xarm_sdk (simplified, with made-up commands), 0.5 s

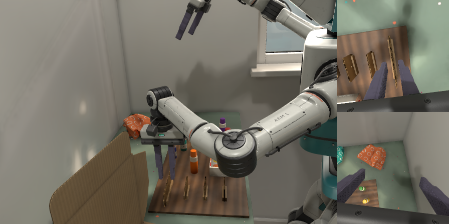R 642 -211 441, 50 0 -87, 0 -100 0, 128. L 499 323 83, -1 0 -100, 96 29 0, 26. Base. Camera 95 1050 631, 43 -82 -37, -90 -44 -7
right.set_servo_cartesian([641.7, -210.7, 441.1, -179.8, -29.7, 0.0])
right.set_gripper_position(850)
left.set_servo_cartesian([498.7, 322.7, 82.7, -179.7, -0.3, 106.8])
left.set_gripper_position(171)
base.move(0.0, 0.0, 0.0)

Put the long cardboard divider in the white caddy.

right.set_servo_cartesian([641.5, -210.2, 441.0, -179.9, -29.7, 0.0])
left.set_servo_cartesian([499.9, 320.1, 44.7, -179.7, 0.0, 107.1])
base.move(-0.3, 0.0, 0.0)
